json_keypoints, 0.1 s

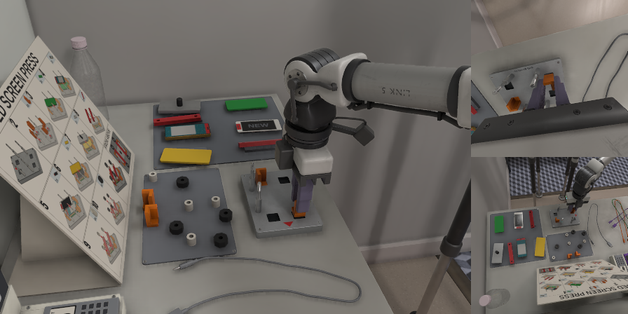R 565 144 797, 0 0 -100, -25 97 0, 18. Base. Camera 619 706 1268, 8 -82 -57, -100 -10 0
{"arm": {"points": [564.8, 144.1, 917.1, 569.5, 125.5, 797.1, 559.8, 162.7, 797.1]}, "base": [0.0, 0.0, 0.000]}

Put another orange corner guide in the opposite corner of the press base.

{"arm": {"points": [564.7, 144.2, 909.1, 568.5, 129.3, 789.1, 560.8, 159.0, 789.1]}, "base": [-0.1, 0.1, 0.000]}
